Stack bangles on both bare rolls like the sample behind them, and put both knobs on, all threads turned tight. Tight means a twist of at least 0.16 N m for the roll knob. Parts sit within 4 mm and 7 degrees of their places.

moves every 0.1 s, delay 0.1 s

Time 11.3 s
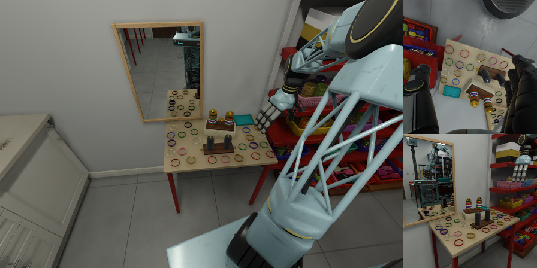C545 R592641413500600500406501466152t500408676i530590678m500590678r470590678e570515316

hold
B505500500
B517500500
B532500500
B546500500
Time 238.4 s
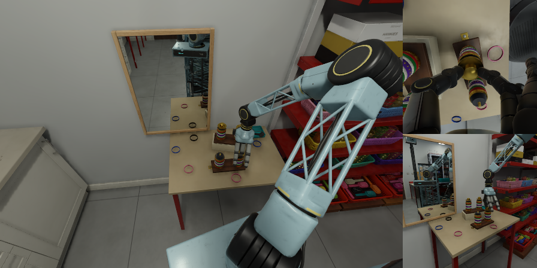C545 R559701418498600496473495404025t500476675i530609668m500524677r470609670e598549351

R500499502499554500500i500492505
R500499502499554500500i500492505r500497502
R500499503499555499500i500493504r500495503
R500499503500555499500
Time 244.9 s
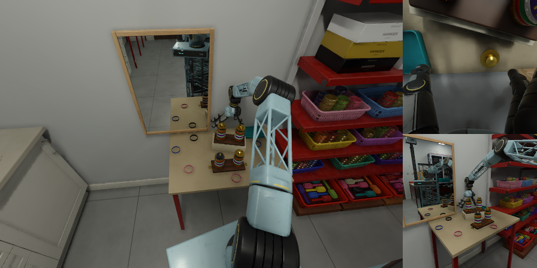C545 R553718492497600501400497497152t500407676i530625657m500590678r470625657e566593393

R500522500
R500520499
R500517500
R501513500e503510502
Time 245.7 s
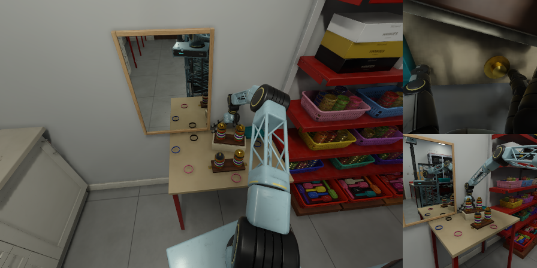C545 R553731492497600502400497497152t500407676i530625657m500590678r470625657e566601394

Rt500505500m500496500
Rt500508500m500492500
Rt500509499m500490499
Rt500510499m500490499
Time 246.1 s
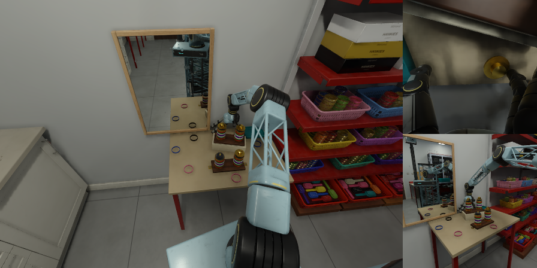C545 R553731492497600502400497497150t500412677i530625657m500586679r470625657e567601395

Rt500509499m500503499
Rt500508499m500507500
Rt500506500
Rt500506500
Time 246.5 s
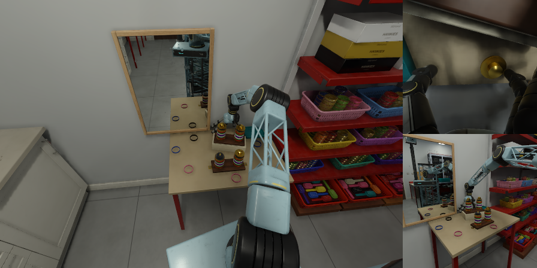C545 R553731492497600502400497497137t500423676i530625657m500584678r470625657e567601395

Rt500507500
Rt500498501m500493502r500499500
Rt500494500m500499500r500500499
Rt500496500m500496500r500501499
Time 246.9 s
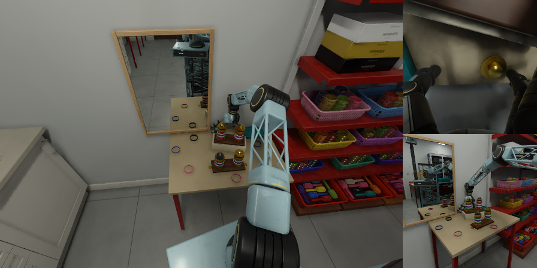C545 R553731492497600502400497497132t500429676i530625657m500585678r470624658e567601395

Rt500503499m500495499
Rt500508500m500491500
Rm500490500
Rt500499500m500490500
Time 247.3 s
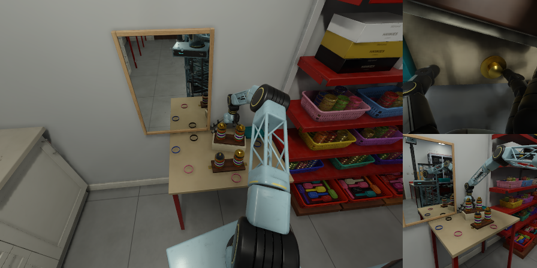C545 R553731492497600502400497497126t500428676i530625657m500577678r470625656e567601395

Rt500497500m500502500
Rt500498500
Rt500501500m500506500
Rt500504500
